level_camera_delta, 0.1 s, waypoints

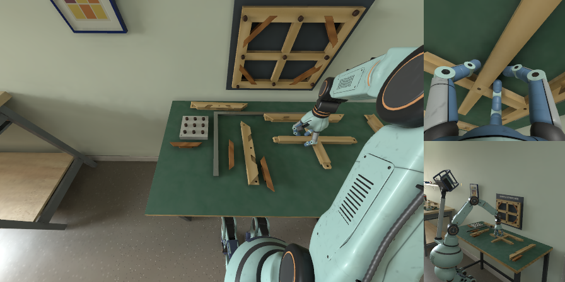R 431 541 381, 10 99 -6, 2 6 100, 39, tips 0 -36 147, 17 16 143, -16 17 143. Base. Camera 560, 0 83 55, 100 0 0

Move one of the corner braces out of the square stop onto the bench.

R498479499500500499511t500503500i509499503m490499503 B500500500
